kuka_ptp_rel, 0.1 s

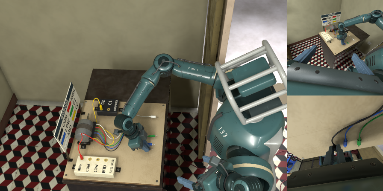R joints 97 14 -114 79 123 -84 -125, 421 -52 30, -41 -2 -91, 2 -100 1, 10. L joints 38 75 47 143 -52 95 27, 226 238 372, 67 -53 -53, -67 -74 -11, 110. Torso joints 447. Base. Camera 278 816 1398, 10 -65 -75, -99 -10 -5

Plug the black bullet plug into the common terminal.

R: PTP_REL {A1 1.93, A2 0.55, A3 0.51, A4 1.84, A5 -1.92, A6 1.16, A7 1.32}
R: GRIP(0.2)
L: PTP_REL {A1 -0.03, A2 0.05, A3 -0.08, A4 0.02, A5 -0.05, A6 -0.08, A7 -0.02}
